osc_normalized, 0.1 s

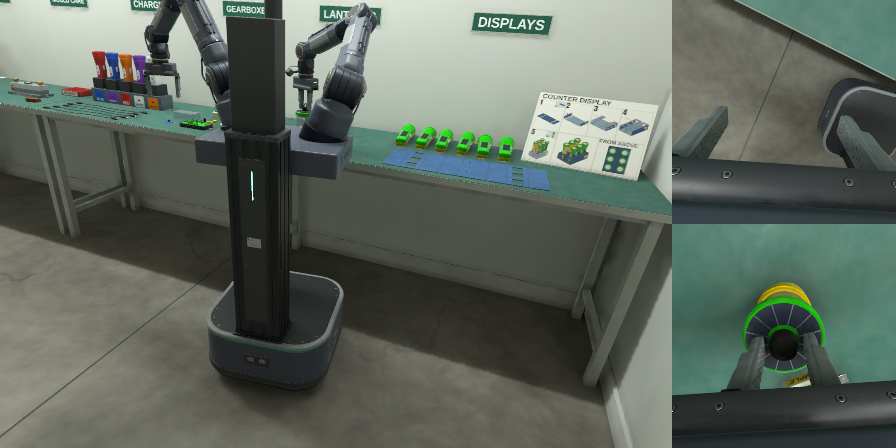R 487 50 930, 0 0 -100, 50 87 0, 37. L 297 600 962, 0 0 -100, 17 -99 0, 108. Base. Camera -1320 -473 1266, 89 18 -43, 22 -97 5

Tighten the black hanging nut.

[0.000, 0.000, 0.000, -0.002, 0.001, 0.323, 0.32, 0.000, 0.000, 0.000, 0.000, 0.000, 0.000, -0.96, 0.000, 0.000, 0.000]
